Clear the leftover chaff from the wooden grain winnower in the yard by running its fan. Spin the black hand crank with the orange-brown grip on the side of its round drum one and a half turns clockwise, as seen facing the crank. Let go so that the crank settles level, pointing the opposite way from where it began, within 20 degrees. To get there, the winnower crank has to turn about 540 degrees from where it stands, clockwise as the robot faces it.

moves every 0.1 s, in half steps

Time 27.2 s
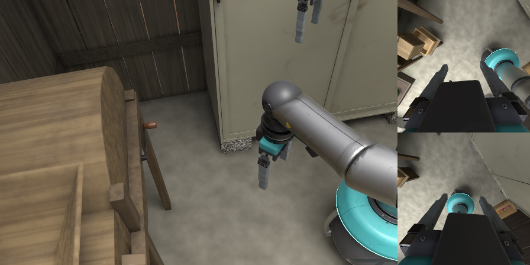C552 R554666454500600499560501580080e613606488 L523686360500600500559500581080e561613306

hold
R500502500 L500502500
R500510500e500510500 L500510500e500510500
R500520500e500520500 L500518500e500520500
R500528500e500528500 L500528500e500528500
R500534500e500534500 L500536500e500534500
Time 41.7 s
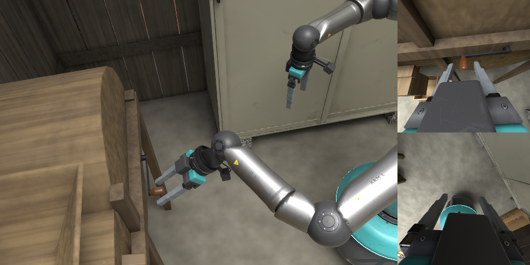C552 R554731454500600499560501580080e613671488 L452715368424564488485501599051e544679326

L564500510
L576500514500500500521
L581500513
L572502510
L557502508
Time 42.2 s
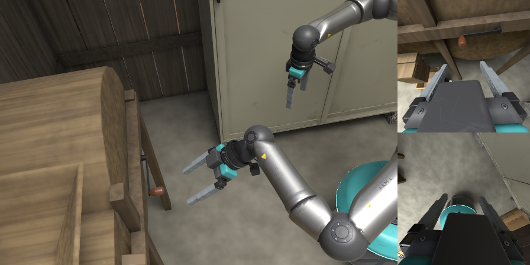C552 R554731454500600499560501580080e613671488 L472715371424564489486500599080e549676317

L534500506
L514500503
hold
hold
L500500500
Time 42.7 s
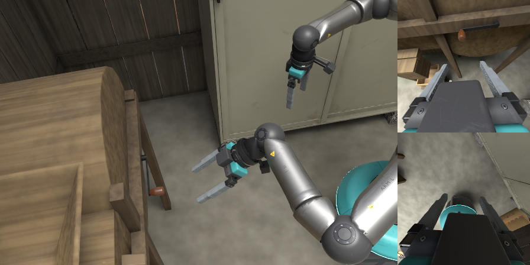C552 R554731454500600499560501580080e613671488 L476715371424564489485500599080e549676316

hold
hold
hold
hold
hold
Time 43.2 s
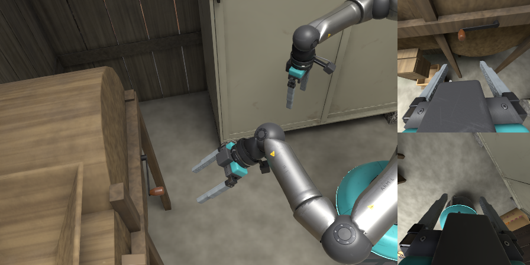C552 R554731454500600499560501580080e613671488 L476715371424564489485500599080e549676316

done
